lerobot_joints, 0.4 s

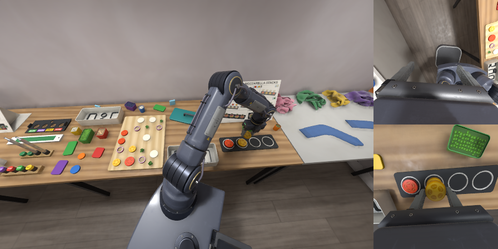R joints 109 35 -27 80 34 56 -81, -216 -614 866, 0 0 -100, -91 -42 -1, 53. L joints 68 -13 66 81 -8 103 -5, 334 270 1249, 0 0 -100, 0 -100 0, 110. Torso joints 516. Base. Head -70 52. Camera -5 -72 1523, 21 -58 -79, -94 -34 0
{"right_j1.pos": 108.9, "right_j2.pos": 35.1, "right_j3.pos": -26.9, "right_j4.pos": 80.2, "right_j5.pos": 33.9, "right_j6.pos": 56.3, "right_j7.pos": -80.6, "right_grip.pos": 48, "left_j1.pos": 68.3, "left_j2.pos": -13.3, "left_j3.pos": 65.9, "left_j4.pos": 81.2, "left_j5.pos": -8.1, "left_j6.pos": 103.3, "left_j7.pos": -4.7, "left_grip.pos": 100, "t1.pos": 516.1, "forward.pos": 0.0, "left.pos": 0.0, "turn_left.pos": 0.0, "pan.pos": -70.1, "tilt.pos": 52.0}

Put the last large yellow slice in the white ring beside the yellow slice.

{"right_j1.pos": 118.6, "right_j2.pos": 47.9, "right_j3.pos": -25.5, "right_j4.pos": 61.1, "right_j5.pos": 37.0, "right_j6.pos": 63.1, "right_j7.pos": -80.5, "right_grip.pos": 48, "left_j1.pos": 68.2, "left_j2.pos": -13.4, "left_j3.pos": 65.9, "left_j4.pos": 81.2, "left_j5.pos": -8.1, "left_j6.pos": 103.2, "left_j7.pos": -4.7, "left_grip.pos": 100, "t1.pos": 516.1, "forward.pos": 0.2, "left.pos": 0.0, "turn_left.pos": 0.0, "pan.pos": -70.0, "tilt.pos": 51.9}
